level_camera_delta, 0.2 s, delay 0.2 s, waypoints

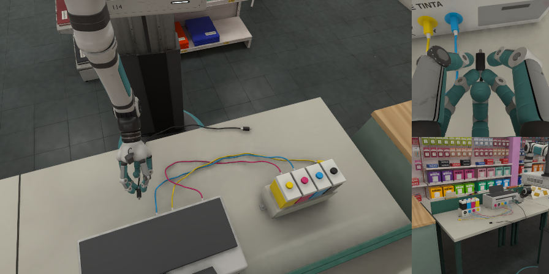R -187 810 314, 11 69 -72, -68 58 45, 23, tips 0 -28 146, 27 -9 146, 6 6 146, 12 -17 93, -7 -4 146. Camera 897, 3 85 53, 100 -4 0

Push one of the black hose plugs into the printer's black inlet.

R600500490500485499497t500500500i500500500m490491492r500500500l511507492
